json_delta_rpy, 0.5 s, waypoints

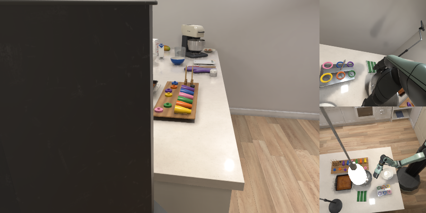R 603 -385 292, 0 0 -100, 100 0 0, 115, tips 19 -13 148, 27 125 149, 5 122 150, -16 124 146. Base. Camera -439 105 588, 73 -57 -38, -62 -79 0

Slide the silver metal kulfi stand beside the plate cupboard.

{"arm": {"position": {"x": 0.1, "y": 0.1, "z": -0.1}, "grip": 0.72, "thumb": {"thumb_x": -0.1, "thumb_y": 0.0, "thumb_z": 0.0}, "index": {"index_x": -7.0, "index_y": 0.0, "index_z": -1.0}, "middle": {"middle_x": 2.3, "middle_y": -69.6, "middle_z": -56.2}, "ring": {"ring_x": 3.1, "ring_y": -75.3, "ring_z": -64.2}}}
